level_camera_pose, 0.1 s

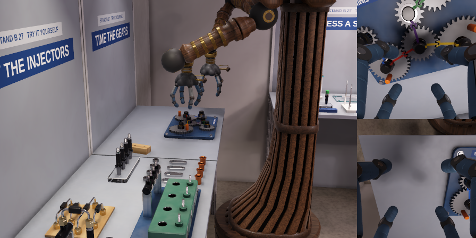R 193 593 2569, 0 100 0, -80 0 -60, 120, tips 0 -70 179, 69 0 179, 0 70 179, -69 0 179. L 41 601 2304, -1 100 1, 33 1 -95, 93, tips 0 56 179, 55 0 179, 0 -56 179, -55 0 179. Base. Camera 742, 0 29 96, 100 0 0
R548648892500600500420500440120t500500500i500500500m500500500r500500500 L510650826499600501533501405093t500500500i500500500m500500500r500500500 B500500500

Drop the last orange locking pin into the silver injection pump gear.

Rm500501500 L515650812500600500534500406119t500512500i515500500m500487500r487500500
